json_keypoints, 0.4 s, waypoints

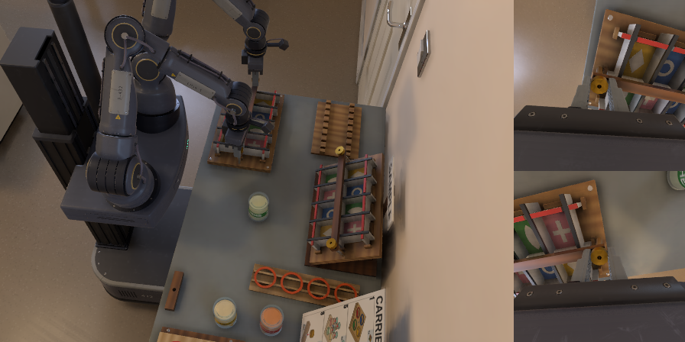R 352 6 86, 0 0 -100, -17 -99 0, 24. L 369 299 86, 0 0 -100, 8 -100 0, 26. Base. Camera 482 -830 1245, -5 55 -83, 99 11 1
{"right": {"points": [352.7, 5.6, 205.7, 356.2, 27.5, 85.7, 348.7, -16.0, 85.6]}, "left": {"points": [369.4, 299.3, 206.0, 371.3, 276.5, 86.0, 367.4, 322.0, 86.0]}, "base": [0.0, 0.0, 0.000]}

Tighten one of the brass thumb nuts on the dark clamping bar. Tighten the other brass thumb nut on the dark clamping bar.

{"right": {"points": [352.8, 6.0, 205.4, 360.9, 11.9, 85.4, 344.4, 0.5, 85.4]}, "left": {"points": [369.9, 299.2, 205.6, 362.7, 291.8, 85.7, 376.6, 306.3, 85.6]}, "base": [0.0, 0.4, 0.000]}
